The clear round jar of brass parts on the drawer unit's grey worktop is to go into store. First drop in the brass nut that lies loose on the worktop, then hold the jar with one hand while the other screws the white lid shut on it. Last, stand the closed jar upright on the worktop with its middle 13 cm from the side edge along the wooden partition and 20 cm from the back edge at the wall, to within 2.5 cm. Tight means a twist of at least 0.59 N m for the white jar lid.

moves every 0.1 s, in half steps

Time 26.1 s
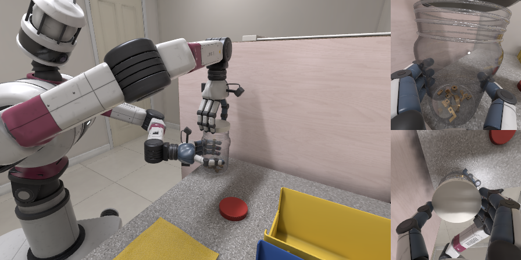C521 R518558417500600500439500421091t500447646i523552648m500556647r477550647e474509352 L521588416600507499499500400085t500552645i523450646m500450646r477449646e447581495

R500522500
R500514502
R502504500
R502502500
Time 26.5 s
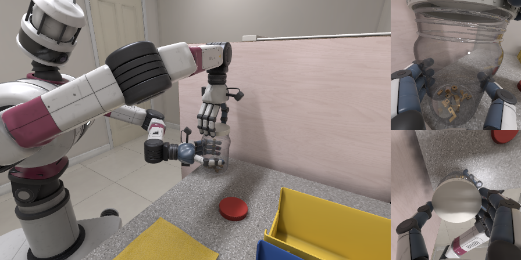C521 R518561417500600500439500421091t500447646i523552648m500556647r477550647e474511351 L521588416600507499499500400085t500552645i523450646m500450646r477449646e447581495

R500502502
R498504502
R496504500
R498504498
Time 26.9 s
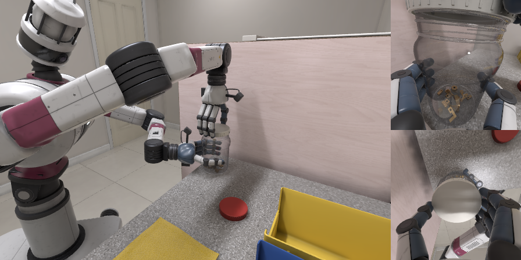C521 R518561418500600500439501421091t500447646i523552648m500556647r477550647e474511351 L521588416600507499499500400085t500552645i523450646m500450646r477449646e447581495

R498504496
R500504496
R504502498
hold
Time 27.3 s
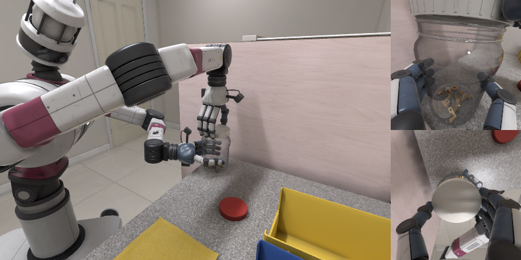C521 R518562417500600500439501421091t500447646i523552647m500556647r477550647e474511351 L521588416600507499499500400085t500552645i523450646m500450646r477449646e447581495

R500502502
hold
hold
hold
R500502500500524500500
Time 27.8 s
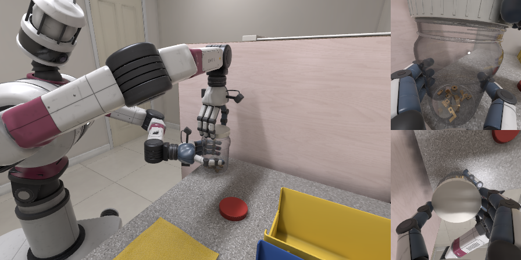C521 R518562417500600500439500421091t500447646i523552647m500556647r477550647e474511351 L521588416600507499499500400085t500552645i523450646m500450646r477449646e447581495

R500502500500566500500
R502502500500596500500
R502502498500606500500
R500502498500608500500
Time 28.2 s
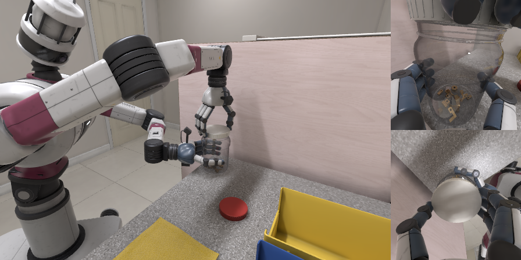C521 R518563417500600500405500470091t500447646i523552647m500556647r477550647e473508352 L521588416600507499499500400085t500552645i523450646m500450646r477449646e447580495

R500504498500608500500
R500504498500608500500
R500502498500608500500
R498502498500608500500
